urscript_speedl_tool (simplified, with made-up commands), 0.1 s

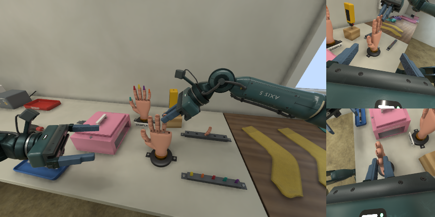R 9 253 348, -71 69 13, 17 -1 99, 15. L -212 277 260, 92 22 32, 32 1 -95, 110. Base. Camera 477, 0 53 85, 100 0 0

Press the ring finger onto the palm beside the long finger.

right: speedl(in_tool([-0.046, 0.000, 0.048, 0.00, 0.00, 0.00]), a=5)
right: rq_move(255)
left: speedl(in_tool([0.000, 0.000, 0.000, 0.00, 0.00, 0.00]), a=5)
left: rq_move(0)
set_base([0.000, 0.000, 0.00])
